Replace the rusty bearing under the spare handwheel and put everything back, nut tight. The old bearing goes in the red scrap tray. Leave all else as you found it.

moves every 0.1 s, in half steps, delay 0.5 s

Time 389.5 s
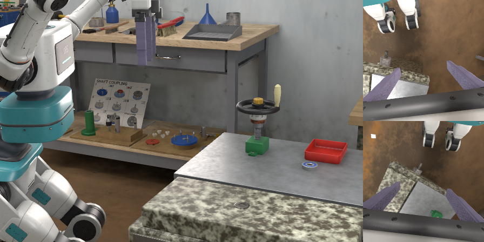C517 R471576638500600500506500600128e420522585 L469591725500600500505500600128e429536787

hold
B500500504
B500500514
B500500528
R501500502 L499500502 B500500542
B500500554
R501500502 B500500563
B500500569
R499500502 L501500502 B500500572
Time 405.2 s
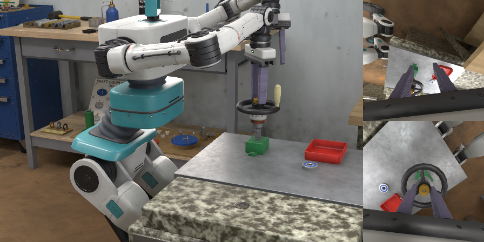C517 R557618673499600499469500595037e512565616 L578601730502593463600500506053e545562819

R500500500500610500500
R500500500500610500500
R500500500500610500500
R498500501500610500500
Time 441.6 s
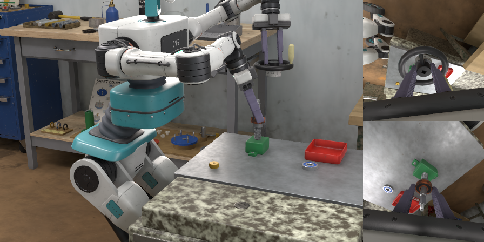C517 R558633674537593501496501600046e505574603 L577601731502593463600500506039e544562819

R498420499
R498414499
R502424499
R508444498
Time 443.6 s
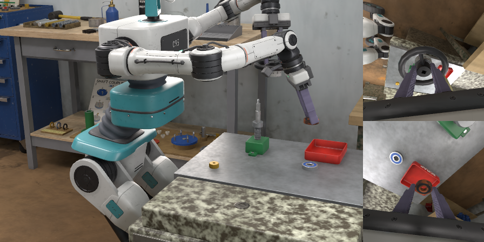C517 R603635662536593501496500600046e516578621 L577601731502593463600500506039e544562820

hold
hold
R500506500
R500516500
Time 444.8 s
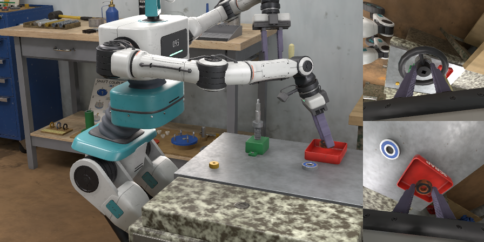C517 R611653660537593501496501600046e518586627 L577601731502593463600500506039e544562820

hold
hold
R500506500500500500512
hold
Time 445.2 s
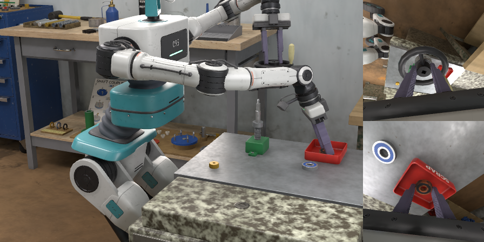C517 R611657659537593501496501600046e518588628 L577601731502593463600500506039e544562820

hold
hold
hold
R500500500
R500494500
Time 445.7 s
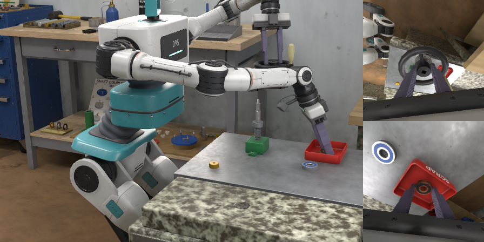C517 R611657659538593501496501600046e518588628 L577600731502593463600500506039e544562820

R500482500
R499460498
R497438497
R490434486501500502503
R477452471499500504500
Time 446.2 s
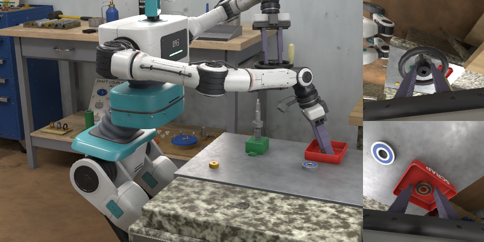C517 R611658659537593501496501600058e518588628 L577601731502593463600500506039e544562820

R462478449500500506507
R448500430500500508500
R440512424501500510505
R441514428501500510500
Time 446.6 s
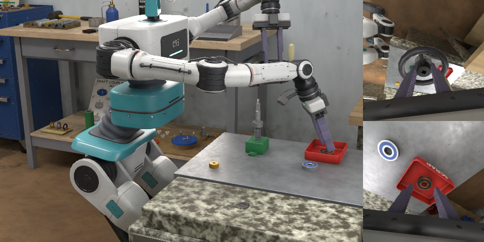C517 R611648659537593501496501600058e517583625 L577601731502593463600500506039e544562820

R453512441500500508500
R469508461
R483504478
R493500492499500502500
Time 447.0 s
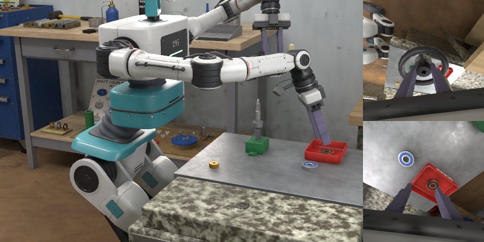C517 R602645647533594501496500600069e511581611 L577601731502593463600500506039e544562820

R498500499
hold
hold
R499510498
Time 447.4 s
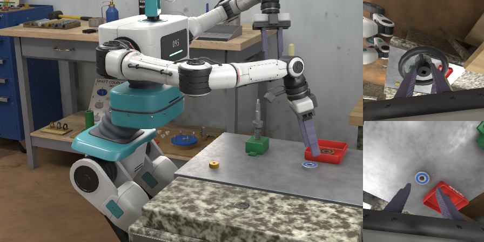C517 R593647636529596501496500600069e505582603 L577601731502593463600500506039e544562820

R499524498500500500493
R499540498
R500546500
R498540501
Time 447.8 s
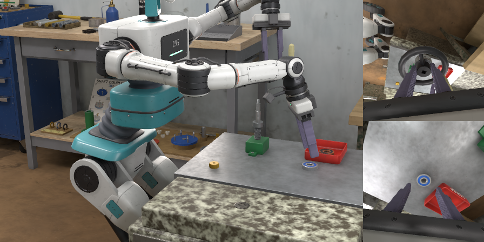C517 R592647635528596501496500600069e505582604 L577601731502593463600500506039e544562820

R498528501
R499512498
hold
hold
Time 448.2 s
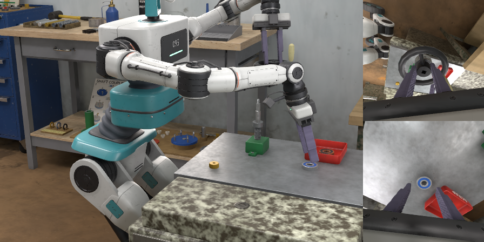C517 R592654635527596501496500600064e505586604 L577601731502593463600500506039e544562820

R498500501502500499460
R498500501500500500460
R500498500500500500460
R500498500500500500460
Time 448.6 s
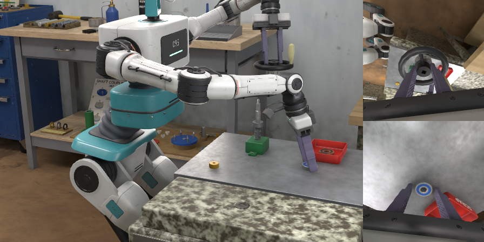C517 R592659635527596501496500600062e505588604 L577601731502593463600500506039e544562820

R500498500500500500490
R500498500500500500490
R500498500500500500490
R498498501
